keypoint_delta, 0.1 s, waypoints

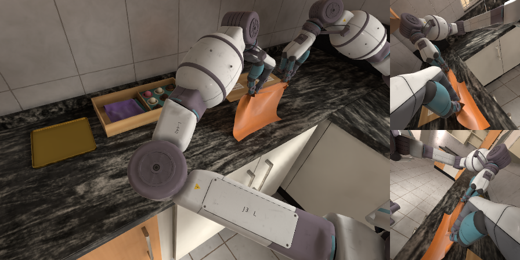R 393 431 770, 0 100 -1, -84 0 -55, 0, tips 21 46 154, 25 65 155, 9 55 79. L 247 432 677, 0 100 1, -84 0 -55, 0, tips 21 -45 154, 26 -64 155, 9 -56 79. Base. Camera 662, 5 70 72, 100 -7 0

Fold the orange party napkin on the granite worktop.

R488519518500500501500500502t503523492i503480492m500500500 L488519519499501500499501500t502480493i502518493m500500500 B500500500
